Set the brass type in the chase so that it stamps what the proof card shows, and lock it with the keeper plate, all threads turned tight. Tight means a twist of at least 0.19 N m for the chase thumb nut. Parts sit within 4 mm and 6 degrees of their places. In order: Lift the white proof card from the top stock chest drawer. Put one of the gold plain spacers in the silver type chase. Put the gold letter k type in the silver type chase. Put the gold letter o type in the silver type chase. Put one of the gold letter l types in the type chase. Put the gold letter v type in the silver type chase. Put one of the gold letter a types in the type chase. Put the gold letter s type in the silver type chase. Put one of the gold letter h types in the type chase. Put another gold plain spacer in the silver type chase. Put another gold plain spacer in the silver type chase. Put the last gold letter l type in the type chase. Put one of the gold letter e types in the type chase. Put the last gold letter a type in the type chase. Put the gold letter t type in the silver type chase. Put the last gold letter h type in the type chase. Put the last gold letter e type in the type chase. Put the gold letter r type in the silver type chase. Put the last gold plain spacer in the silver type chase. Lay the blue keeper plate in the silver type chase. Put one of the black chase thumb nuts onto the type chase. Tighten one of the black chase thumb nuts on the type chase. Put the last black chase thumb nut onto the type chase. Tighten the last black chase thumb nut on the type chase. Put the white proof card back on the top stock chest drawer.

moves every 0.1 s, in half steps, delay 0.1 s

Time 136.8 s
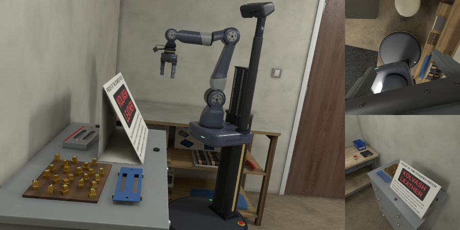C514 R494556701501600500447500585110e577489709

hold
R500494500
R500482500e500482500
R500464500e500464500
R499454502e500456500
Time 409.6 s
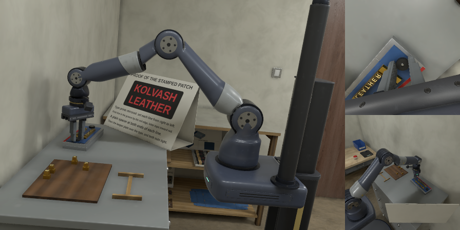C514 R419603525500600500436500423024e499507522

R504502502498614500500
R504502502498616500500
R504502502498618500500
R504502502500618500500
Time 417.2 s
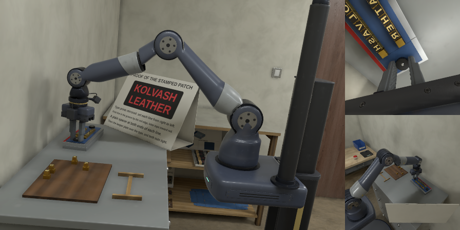C514 R419604525500600500594499465024e498507522

hold
hold
hold
hold
R504502500500520500500
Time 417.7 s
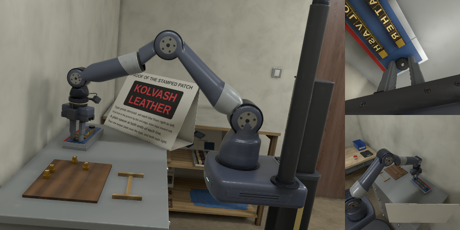C514 R419604525500600500595499467024e498507522

R504502500500540500500
R504502502500544500500
R504502502500538500500
R504500502500522500500
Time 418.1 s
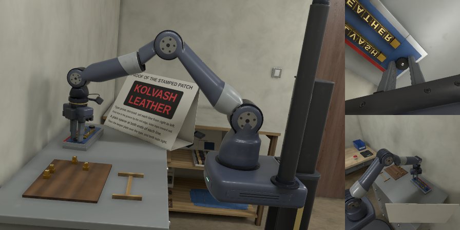C514 R419604525500600500584500446025e498507522

hold
R504500500
hold
R504500500500502500510
R504500500500502500509
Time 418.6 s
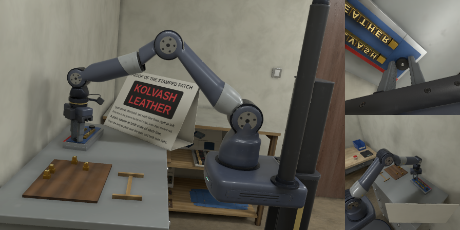C514 R419604525500600500581500441025e498507522

hold
hold
hold
R504490502
R506478504500500500510
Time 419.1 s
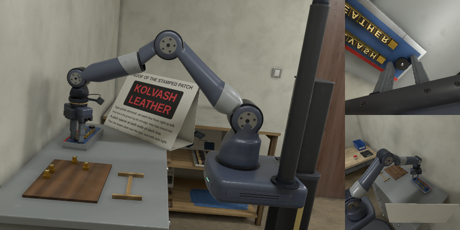C514 R419603525501600500580499440034e498507522

R512468509500496500500
R521460521500488500500
R536436536500480500500
R548416550500472500500
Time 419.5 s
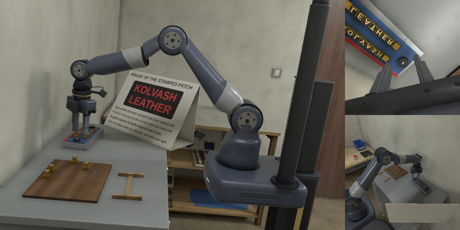C514 R422595528500600500584500445044e502503523

R555406560500468500500
R559408563500466500500
R559412565500464500500
R559418563500464500500
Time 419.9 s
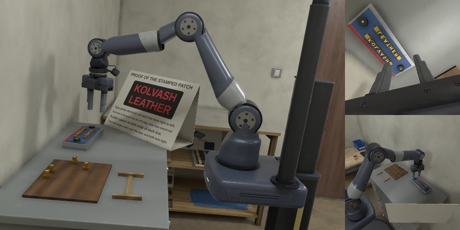C514 R434575541500600500595500467044e515491527

R559428563500466500500
R561432563502466498500
R561440563502464498500
R559446563500464500500
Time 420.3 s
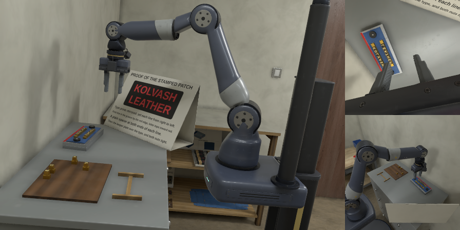C514 R446559555500600500600500493044e528483531

R559452565500466500500
R559458563502466500500
R559464563502464500500
R559468563502464498500
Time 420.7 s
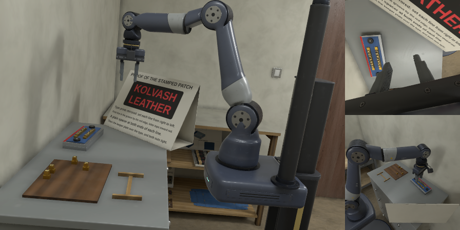C514 R458548568499600500598501520044e537479533

R561474563500464498500
R559478563500464500500
R559482563500466500500
R559486563502466500500
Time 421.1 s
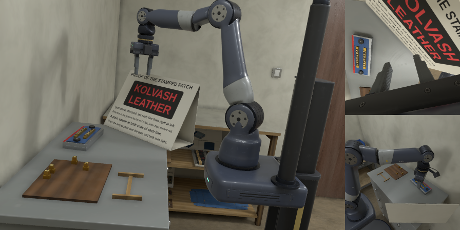C514 R471543582500600499589501546044e544477536

R559490561502466500500
R559494561502466500500
R557496560502466500500
R553498556500468498500
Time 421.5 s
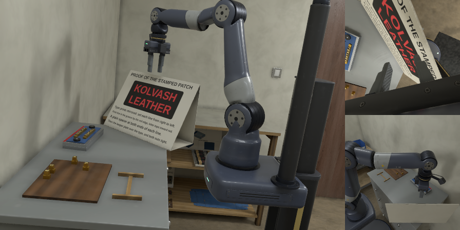C514 R483540596499600500574501567044e549476539

R540500542500476498500
R525502525502486500500
R515502511502494500500
hold
